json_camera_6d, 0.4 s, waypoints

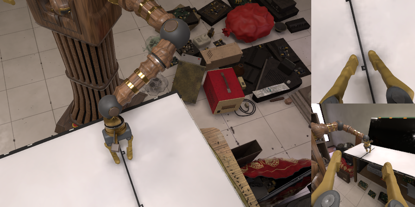R -527 -306 992, 80 56 -21, -59 77 -24, 100. L -111 182 1009, 12 82 55, -94 28 -21, 27. Camera 1033, 4 -51 -86
{"right": {"position": [-0.527, -0.306, 0.992], "rotation": [-0.031, -0.316, -0.948, -0.593, 0.770, -0.237], "gripper": 0.100}, "left": {"position": [-0.111, 0.182, 1.009], "rotation": [0.332, 0.491, -0.806, -0.935, 0.283, -0.213], "gripper": 0.027}}

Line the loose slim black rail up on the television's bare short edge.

{"right": {"position": [-0.527, -0.307, 0.992], "rotation": [-0.032, -0.316, -0.948, -0.593, 0.769, -0.236], "gripper": 0.100}, "left": {"position": [-0.111, 0.187, 1.012], "rotation": [0.335, 0.484, -0.808, -0.934, 0.286, -0.216], "gripper": 0.027}}
